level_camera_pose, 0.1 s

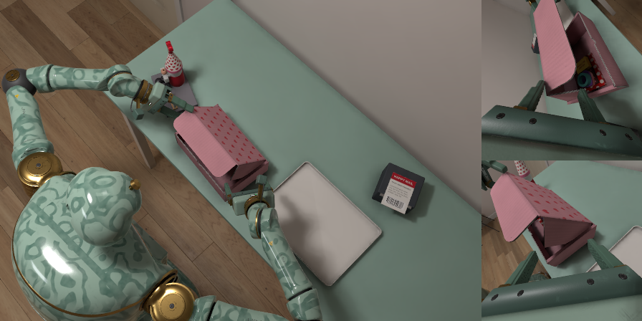R 24 1286 449, -22 65 73, 97 8 22, 96. L -160 1254 666, 83 52 -21, -51 85 7, 65. Base. Camera 1439, 1 93 38, 100 -1 0
R506822362478565573597508522096 L460813417583552479449585507065 B500500500

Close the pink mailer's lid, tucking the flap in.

R517818368474566571597517519096 L457817415576563481438578511064
